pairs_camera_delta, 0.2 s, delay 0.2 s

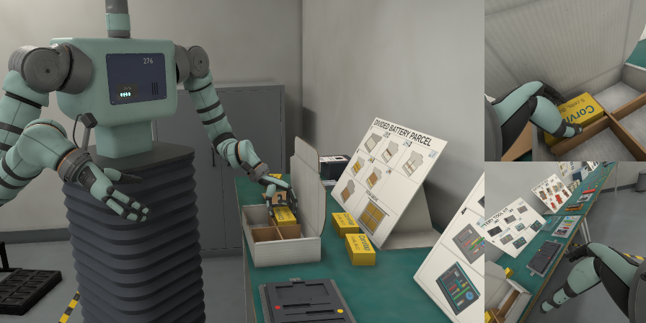R -190 65 738, 77 31 55, 32 56 -77, 81, tips 13 -10 103, 18 89 104, 3 90 105. L 112 140 1079, 9 97 -23, -99 7 -10, 29, tips 13 -11 105, 13 -68 105, 6 -38 53. Base. Camera 463, -4 -97 -25

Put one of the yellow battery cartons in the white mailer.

R: position x=-1 y=+0 z=+0 rotation rx=+0.0 ry=+0.0 rz=-0.1 | L: position x=-1 y=+2 z=+0 rotation rx=+0.0 ry=+0.0 rz=+0.1 grip=-15 thumb thumb_x=+1 thumb_y=-15 thumb_z=-2 index index_x=+1 index_y=+14 index_z=-2 middle middle_x=+0 middle_y=+0 middle_z=+0 | base forward=+0 left=+0 turn_left=+0.0
